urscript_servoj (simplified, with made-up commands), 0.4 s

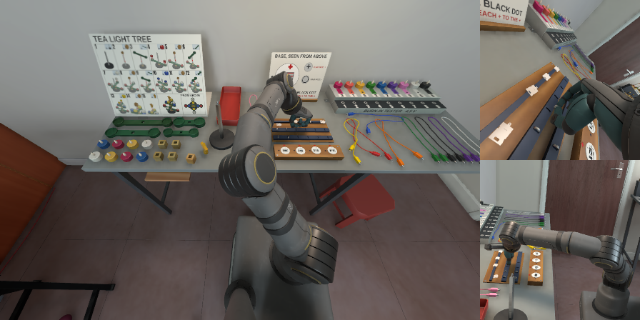R joints 112 -46 96 91 8 70 74, 491 -19 27, 1 -4 -100, 12 -99 4, 0, tips 14 33 90, 16 45 91, 6 37 54. Torso joints 240. Base. Camera 11 166 478, 56 5 -83, 9 -100 0
servoj([1.9478, -0.8046, 1.6837, 1.5960, 0.1472, 1.2218, 1.2894])
rq_move(255)
set_thumb([0.014, 0.033, 0.090])
set_index([0.016, 0.045, 0.091])
set_middle([0.006, 0.037, 0.054])
set_torso([0.240])
set_base([0.000, 0.000, 0.0000])

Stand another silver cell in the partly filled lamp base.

servoj([1.3884, -0.5406, 1.2924, 2.0395, -0.0244, 0.7719, 0.9228])
set_thumb([0.015, 0.036, 0.088])
set_index([0.016, 0.041, 0.089])
set_middle([0.006, 0.037, 0.053])
